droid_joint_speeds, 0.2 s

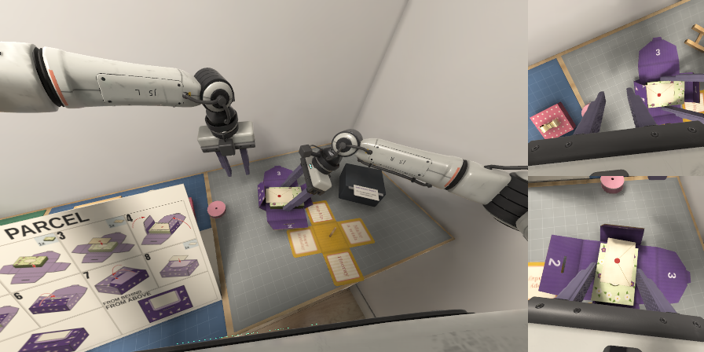R joints 64 47 -77 94 -87 62 -45, 486 -120 873, 4 50 -86, 100 -8 0, 80. L joints 107 14 -114 83 -75 66 63, 529 32 971, 14 -8 -99, -3 -100 7, 45. Torso joints 398. Base. Camera 148 -8 1365, 66 -7 -75, -11 -99 0

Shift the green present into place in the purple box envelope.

[0.00, 0.00, 0.00, -0.01, 0.01, 0.01, -0.01, 0.46, 0.00, 0.00, 0.00, 0.00, 0.00, 0.00, 0.00, 0.65, 0.000, 0.000, 0.000, 0.00]
